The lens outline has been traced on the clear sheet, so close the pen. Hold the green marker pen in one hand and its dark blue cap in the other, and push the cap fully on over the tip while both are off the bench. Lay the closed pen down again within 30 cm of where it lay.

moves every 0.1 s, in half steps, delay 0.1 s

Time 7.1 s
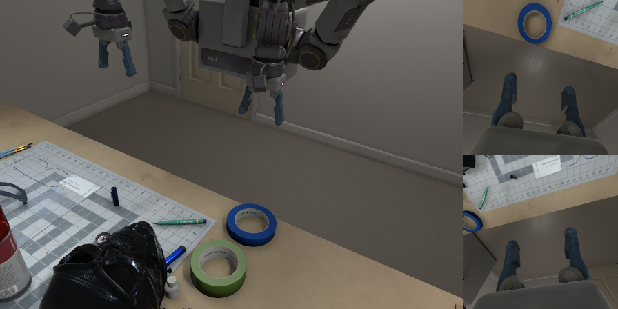C533 R439570435500600500413500549072e452507498 L523582408500600500413500549072e572510437

hold
B505500500
B518500500
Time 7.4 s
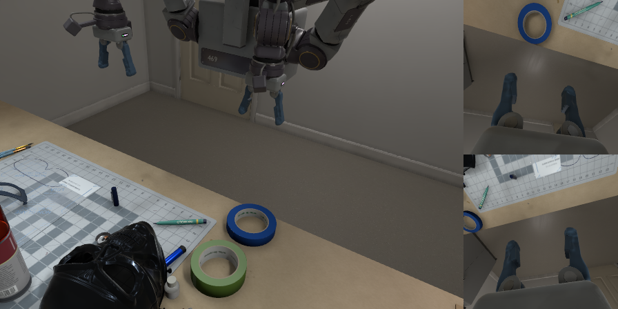C533 R439570435500600500413500549072e452507498 L523582408500600500413500549072e572510437

B534500500
B545500500
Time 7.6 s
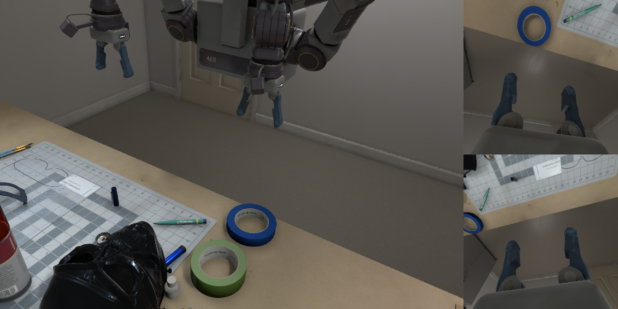C533 R437570431500600500413500549072e450507495 L521582405500600500413500549072e571510434

B545500500
B535500500
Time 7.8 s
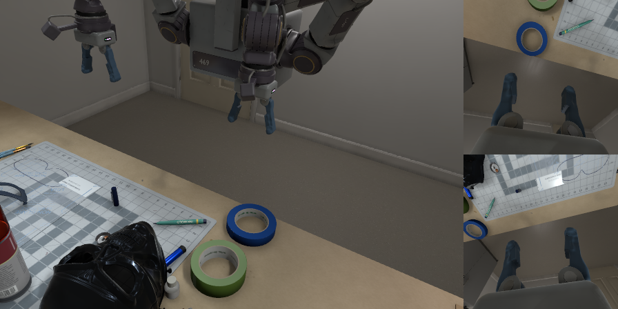C533 R432570422500600500413500549072e446507487 L516582395500600500413500549072e566510426

B518500500
hold
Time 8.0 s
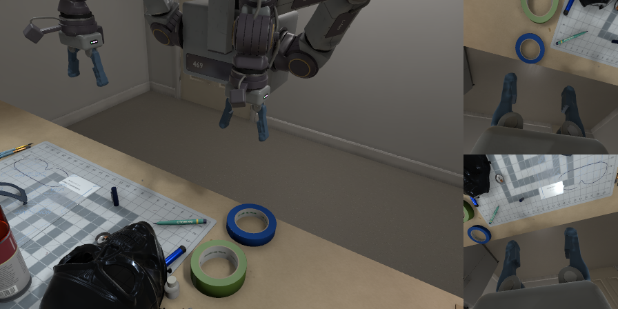C533 R429570416500600500413500549072e442507480 L513582389500600500413500549072e562510419

hold
hold
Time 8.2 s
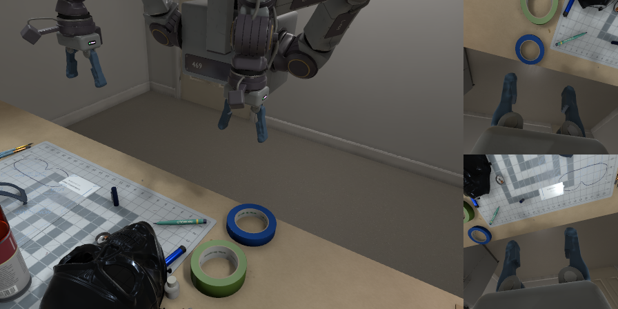C533 R429570416500600500413500549072e441507479 L513582390500600500413500549072e561510418

hold
hold
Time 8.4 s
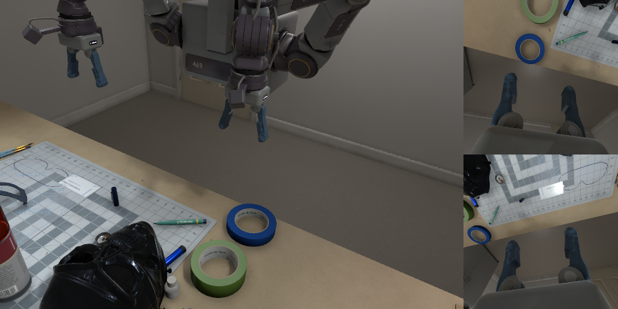C533 R429570416500600500413500549072e441507479 L513582390500600500413500549072e561510418

R506512494500502500460 L490510499500508500460
R511524485500506500460 L478522497500518500460
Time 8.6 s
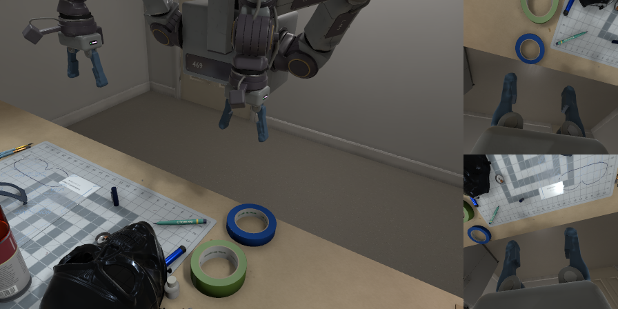C533 R429570416500600500413500549072e441507479 L513582390500600500413500550072e561510418

R521542477500508500460 L462538496500530500460
R524554469500510500460 L452552497500540500461
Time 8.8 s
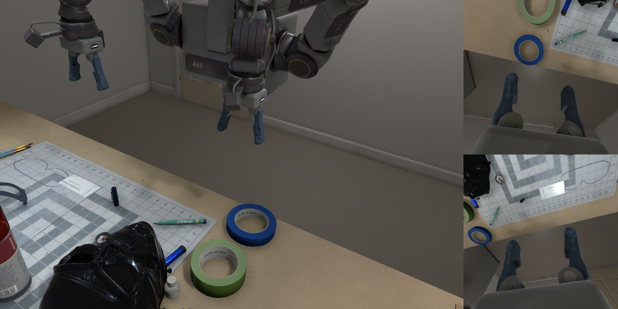C533 R430572415500600500414500551068e441508478 L511584389500600500416500554065e560510418

R528568466500512500500 L446562495500544500500
R528576464500514500500 L444570495500546502500
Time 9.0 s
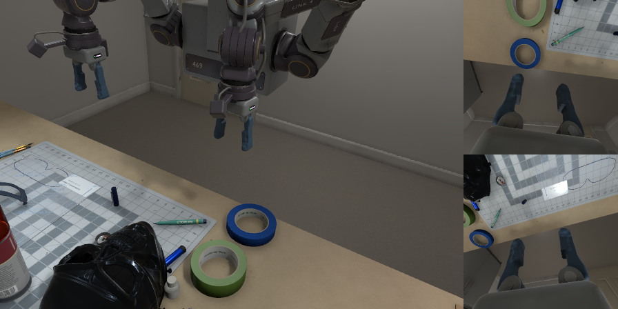C533 R432577413500600500415500553051e441510476 L507588389501600500422501562048e557511416

R530582466498514500500 L444576495500548502500
R528588466498514500500 L446580495500548502500
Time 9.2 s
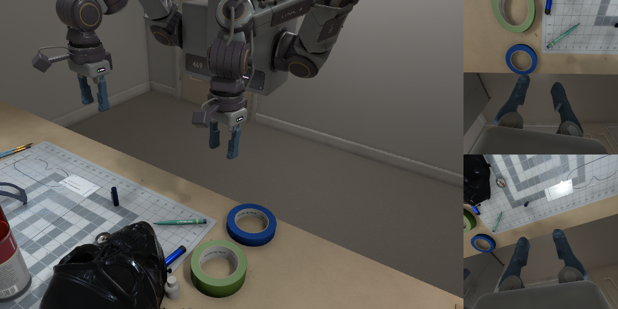C533 R435584409500600501418500557031e441514470 L501595388501600500433500574030e549514413

R526592471498512500500 L450584497500548502500
R524596471500512500500 L454588497500548502500
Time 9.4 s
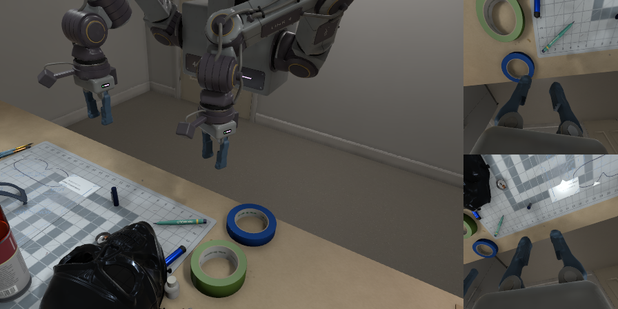C533 R437592407500600500420500560031e441518467 L497601388501600500443500582030e544517411

R523600475498512500500 L458590496500546502500
R521602477498514500500 L462594498498546502500
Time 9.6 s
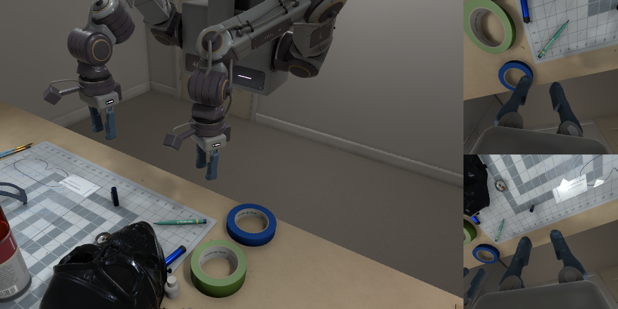C533 R439599404500600501422499563031e441523463 L494609388500600501454500589030e539521409

R517604481498514500500 L468596498498548502500
R513604483498514500500 L474596497498546502500
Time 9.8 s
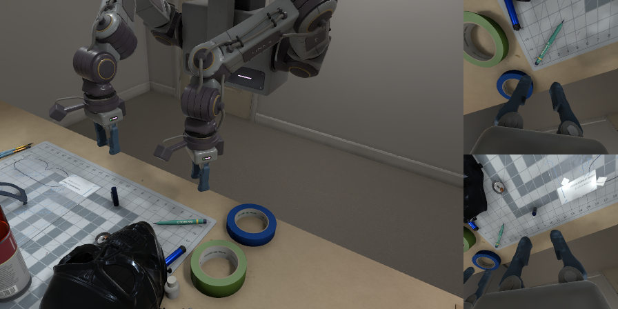C533 R440606403500600500424500565031e440525461 L492614387501600500463500593030e537523408

R509592489500512500500 L482584499500540500500
R506572494 L488566499500532500500
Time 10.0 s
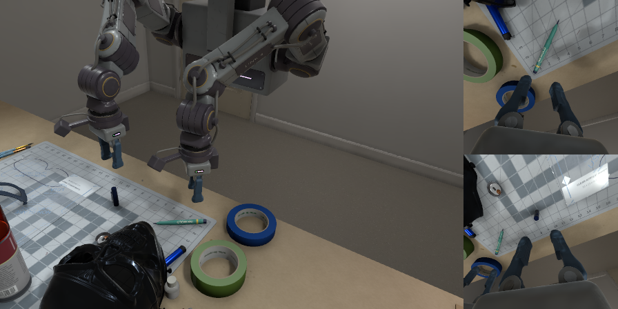C533 R441614402500600501426500568031e440530458 L490622387500600500475500597030e533527407

R504546496498506500500 L494540500
R502524498498502500500 L498520500498512502500
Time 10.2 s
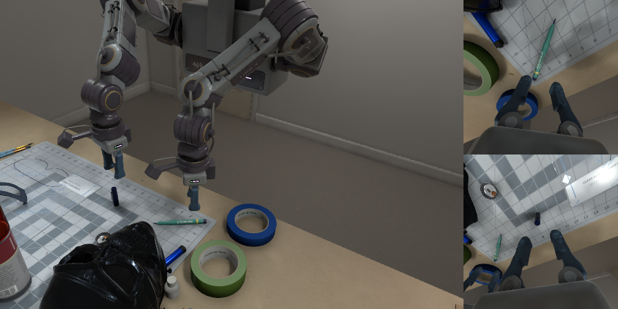C533 R441620401500600501428499570031e440536456 L488628387501600501485499599030e529532406

L500508500
hold
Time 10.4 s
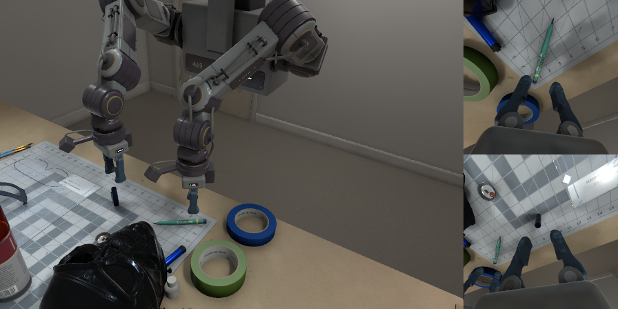C533 R442621401500600500429500570031e440536455 L488629387500600500486500599030e529532406

L500500498500500500500
hold
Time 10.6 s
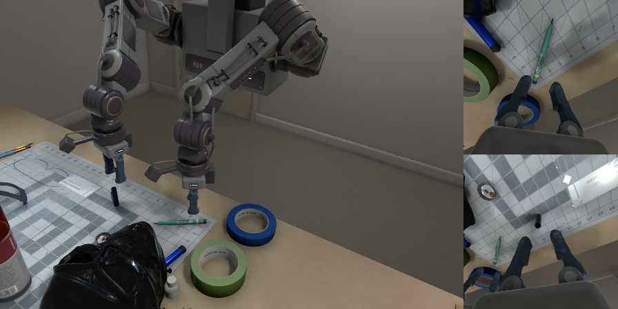C533 R442621401500600500429500570031e440536455 L489629387500600500487500599030e529532406

hold
L500500500
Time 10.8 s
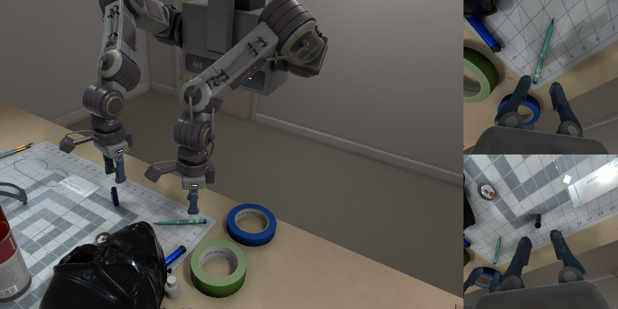C533 R442621401500600500429500570031e440536455 L488629387500600500487500599030e529532406

R498508496 L494508498
R496522492 L486524493
R493538488 L479540489
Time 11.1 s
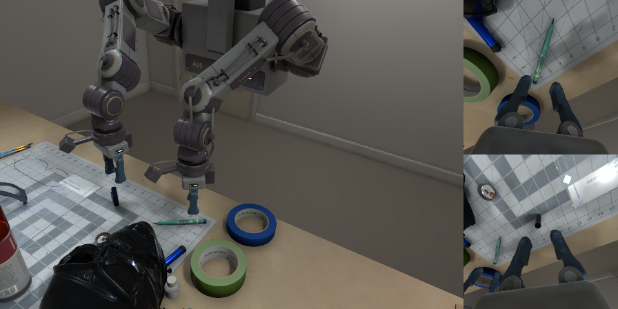C533 R441622401500600500429500570031e440537455 L488629387500600500487500599030e529533406

R493548488 L479550489500502500500
R495552490500500500495 L484552493500502500492
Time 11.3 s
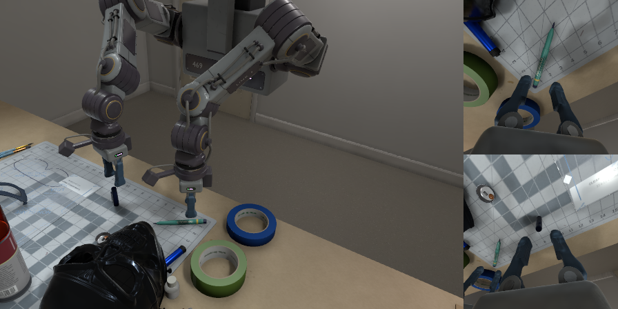C533 R441625400500600500429500570031e441541454 L486633386500600500487500599030e525537405

R498548494 L490546495
R500538496 L494538498
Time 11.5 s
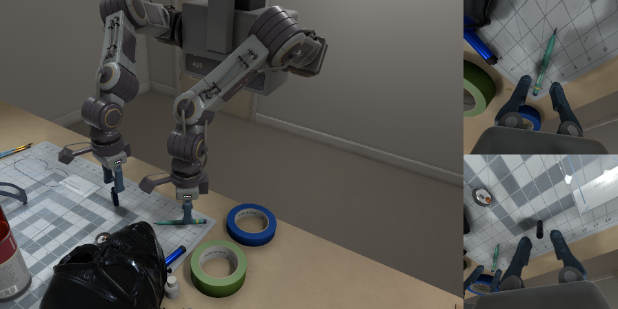C533 R440628399500600500429500570030e441543453 L485636385501600500487500599030e524539405

R500528498 L498528498
R498518500 L500518500
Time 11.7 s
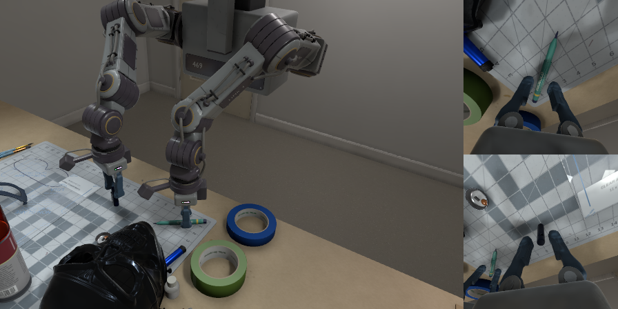C533 R440632399500600501428500570026e441545452 L485639385501600500488500599022e523541405

L500510500
hold
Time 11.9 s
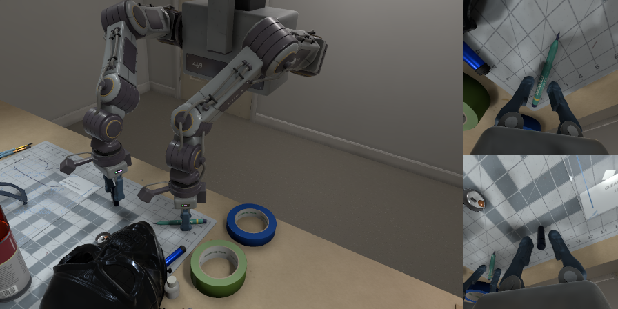C533 R440634399500600500428500570026e441547452 L485641385500600500488500599022e523543405

hold
R500500500
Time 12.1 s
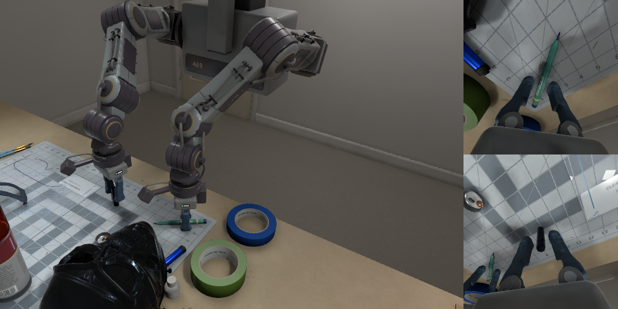C533 R440634399500600500429500570026e441547452 L485641385500600500488500599021e523543405

hold
R500500500500500500474 L500504500500500500490
L500504500500500500490
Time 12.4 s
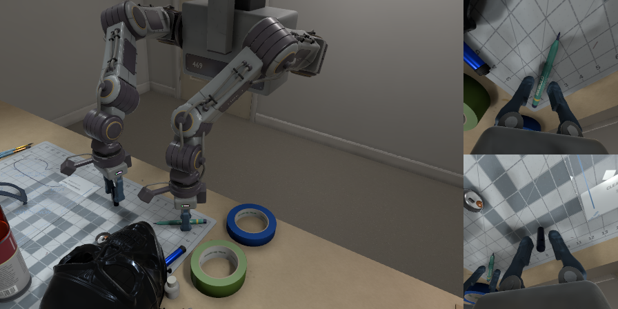C533 R440634399500600500429500570026e441547452 L485641385500600500488500599021e523543405

L500504500500500500490
L500504502500500500482
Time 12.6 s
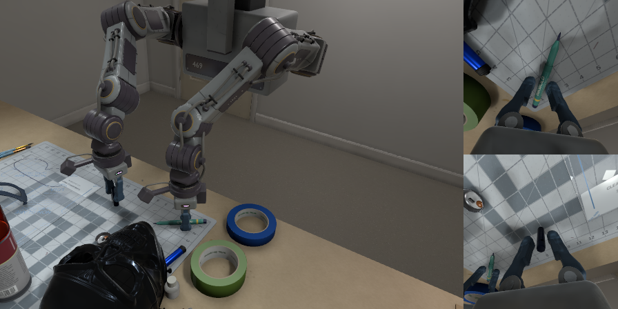C533 R440634399500600500429500570014e441547452 L484641385500600500488500599012e522543405

hold
hold
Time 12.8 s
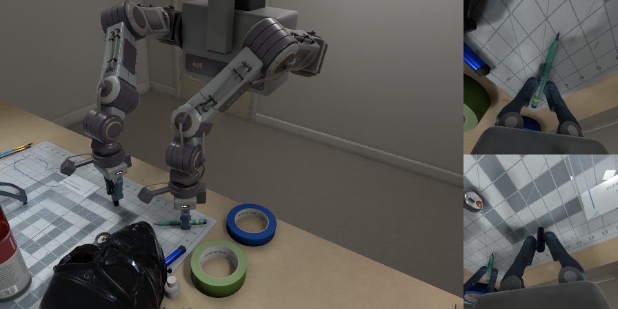C533 R440634399500600500429500570012e441547452 L484641385500600500488500599010e522543405

hold
hold
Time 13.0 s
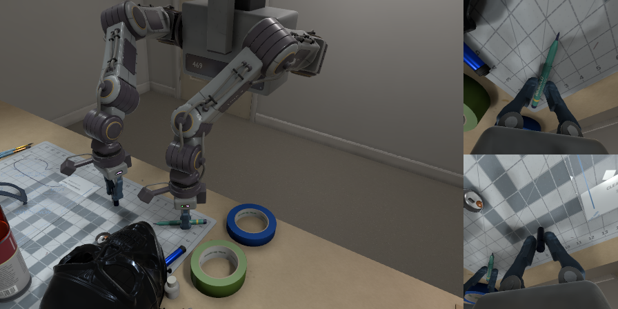C533 R440634399500600500429500570011e441547452 L484641385500600500488500599009e522543405

R500496500
R500484500498500496500 L500490502502502504500e514496493
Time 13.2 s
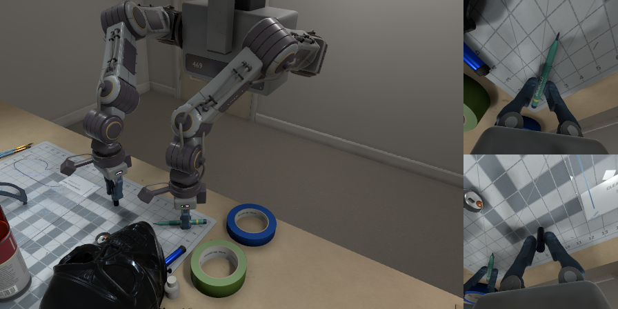C533 R440634399500600500429500570011e441547452 L484641385500600500488500599009e522543405

R502470500497500490500 L498478502502504508500
R504454500493500478500 L496464500503510518500
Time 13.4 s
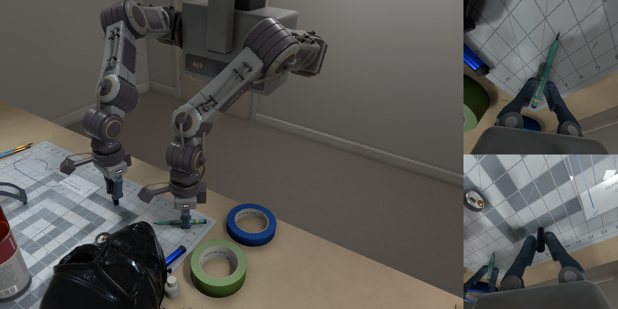C533 R440633399501600500429501570011e441546452 L485641385499600500488500599009e523543405

R506444500490500468500 L492456500501516526500
R508434500488500461500 L490456503504520534500
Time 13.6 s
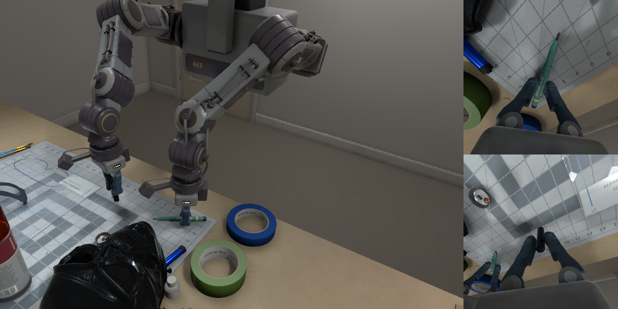C533 R441628399509600497429508570011e436542455 L484637385493600501492499600009e528540403

R512430499488500457500 L486458507504522536500
R514428497488500455500 L484462507504522538500
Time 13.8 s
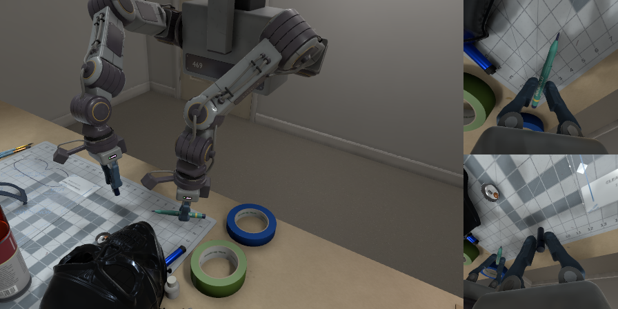C533 R441624399517598494430516570011e434541456 L483634386486599502497498600009e530538403

R518430497486500455500 L482466509504522538500
R520434497486500455500 L482468509504520538500
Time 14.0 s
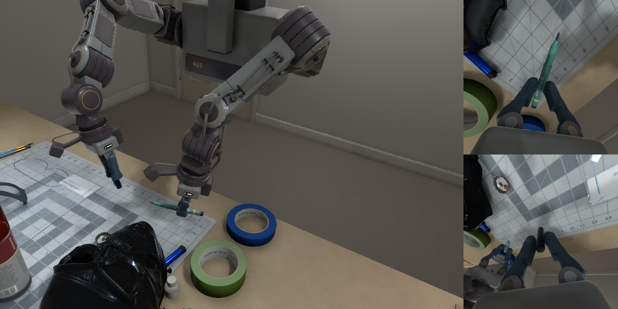C533 R443617399531594490433529569011e426538461 L482631386474596505505497600009e538536401

R522438497486500455500 L482472509504520538500
R526444497488500455500 L480476509504522538500
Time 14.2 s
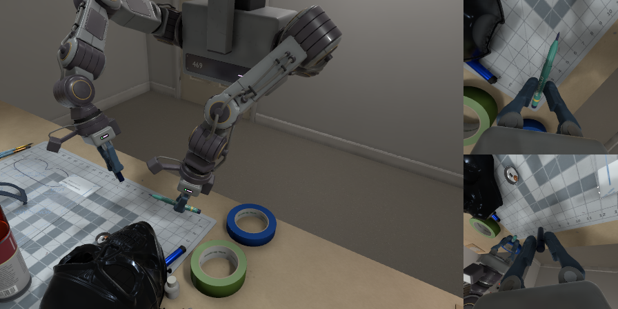C533 R444613398540591487436537568011e423538463 L481629387467594507509496600009e540536400

R530450494487500453500 L480478509504522538500
R534462494487500453500 L480482509504522538500
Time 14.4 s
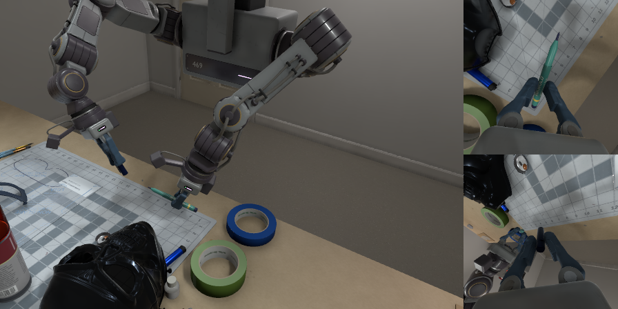C533 R446609398550585484442547566011e419538466 L479627388458590510516497599009e544536399

R538472494486500455500 L481484511504520538500
R536482494488500461500 L483488511504518532500
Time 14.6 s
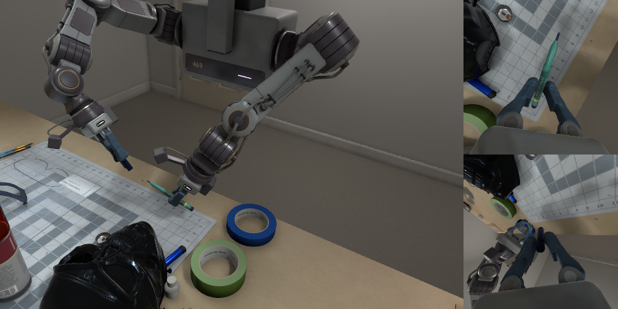C533 R449606398561577481448556564011e416540468 L477625388449585514522498598009e548538398

R532490494488500469500 L484492509503514526500
R520496495493500478500 L490494505501510518500
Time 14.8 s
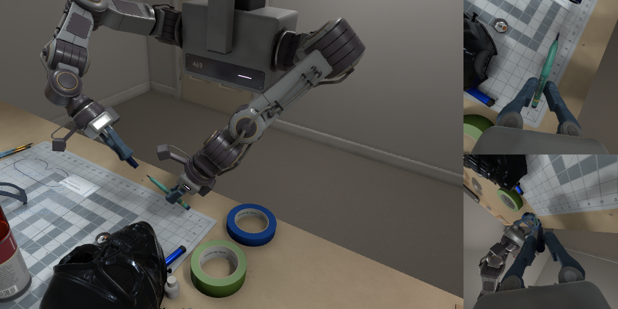C533 R452604397568570479455564562011e413543469 L476624389443580517527499596009e551540397

hold
R504500500 L498498500500502504500
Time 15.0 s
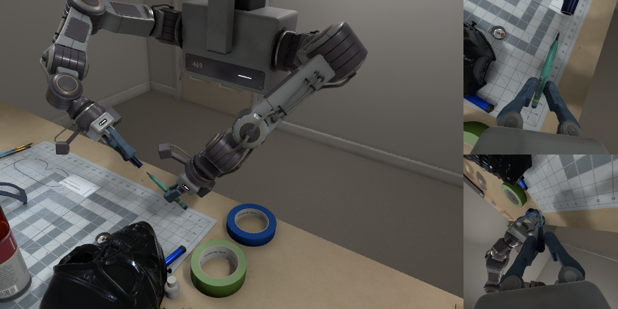C533 R454604397572565477458568561011e411546470 L475624390439577519530500595009e552541397

L500500500
hold
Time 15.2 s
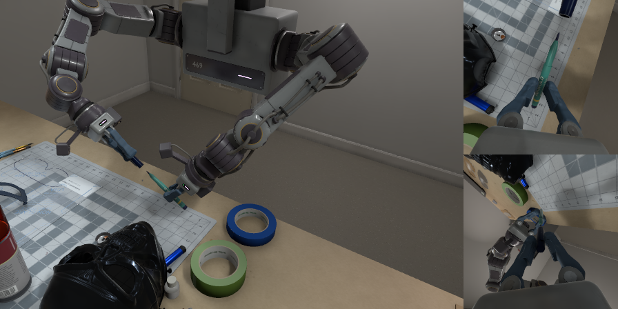C533 R454604397573564477459568560011e411547470 L475624390439577519530500595009e552541397

hold
R506504500500502504500
R512508497498502506500
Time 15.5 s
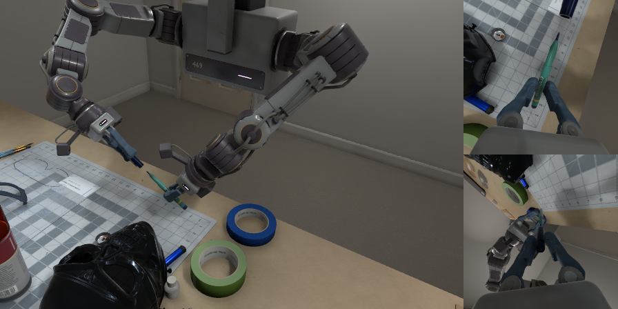C533 R454604397573564477459569560011e411547470 L475624390439577520530500595009e552542397

R522516495
R530522490
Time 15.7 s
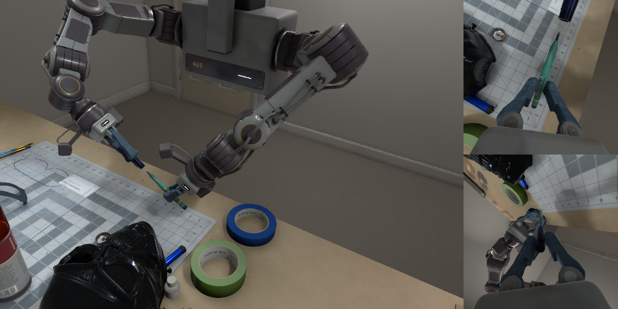C533 R455605397572565476458568560011e411546470 L475624390439577520530500595009e552542397

R534528490500502502500
R535530488
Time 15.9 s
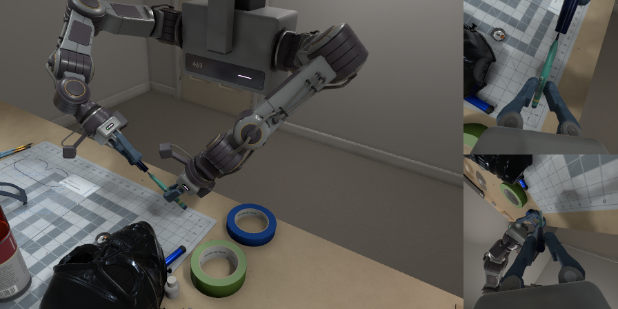C533 R457607396571566476458568560011e412547469 L475624390439577519530500595009e552542397

R536532490
R532530490
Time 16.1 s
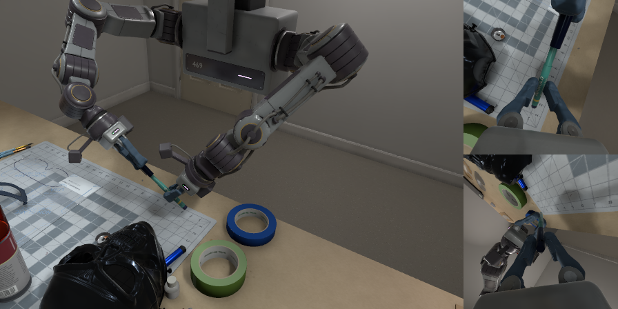C533 R460609395571566476458567561011e413548467 L475624390439577520530500595009e552541397

R530526490
R524522493
